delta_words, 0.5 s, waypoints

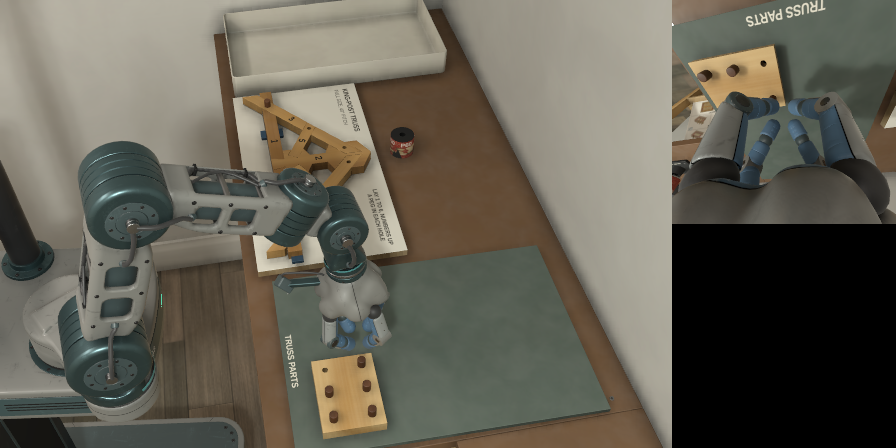R 19 1023 720, 11 99 0, 71 -8 70, 24, tips 0 -22 158, 21 0 157, 0 21 157, -21 0 157. Base. Camera 1115, -1 73 68, 100 2 0

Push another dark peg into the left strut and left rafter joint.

R right 5 down 16 near 19 tipleft 6 open 1t500500500i500500500m500500500r500500500 B500500500
